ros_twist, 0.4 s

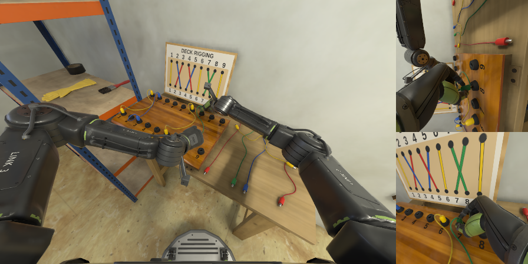R 705 -26 93, 35 63 -70, 87 -49 -1, 3, tips 16 34 124, 16 59 125, 7 45 63, -10 43 56, -22 42 51. L 470 40 94, 64 33 -69, -44 90 2, 2, tips 16 -35 124, 16 -60 125, 7 -45 63, -10 -43 56, -22 -42 51. Base. Head 0 46. Camera 103 0 525, 70 0 -72, 0 -100 0

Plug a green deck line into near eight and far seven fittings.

right_twist: {linear: {x: -0.004, y: 0.000, z: -0.003}, angular: {x: -0.01, y: 0.01, z: -0.01}}
right_gripper: {position: 0.000}
right_thumb: {thumb_x: 0.002, thumb_y: 0.021, thumb_z: -0.013}
right_index: {index_x: 0.003, index_y: -0.020, index_z: -0.014}
right_middle: {middle_x: 0.000, middle_y: 0.000, middle_z: 0.000}
right_ring: {ring_x: 0.000, ring_y: 0.000, ring_z: 0.000}
right_little: {little_x: 0.000, little_y: 0.000, little_z: 0.000}
left_twist: {linear: {x: 0.000, y: 0.001, z: -0.008}, angular: {x: 0.00, y: 0.00, z: 0.00}}
left_gripper: {position: 0.000}
left_thumb: {thumb_x: 0.003, thumb_y: -0.029, thumb_z: -0.016}
left_index: {index_x: 0.005, index_y: 0.028, index_z: -0.017}
left_middle: {middle_x: 0.000, middle_y: 0.000, middle_z: 0.000}
left_ring: {ring_x: 0.000, ring_y: 0.000, ring_z: 0.000}
left_little: {little_x: 0.000, little_y: 0.000, little_z: 0.000}
cmd_vel: {linear: {x: 0.000, y: 0.000}, angular: {z: 0.000}}
head: {pan: 0.00, tilt: 0.00}
